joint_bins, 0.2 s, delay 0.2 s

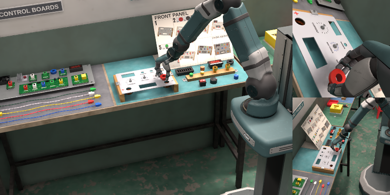R joints 63 26 117 1 0, 316 -476 90, 0 0 -100, 45 -89 0, 31, tips 15 23 124, 21 69 125, 4 70 125. Torso joints 587. Base. Camera 742 1171 1117, -16 -81 -56, -97 24 -6

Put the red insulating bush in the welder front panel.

115 140 105 139 128 45 128 128 128 128 128 128 128 128 128 128 128 128 128
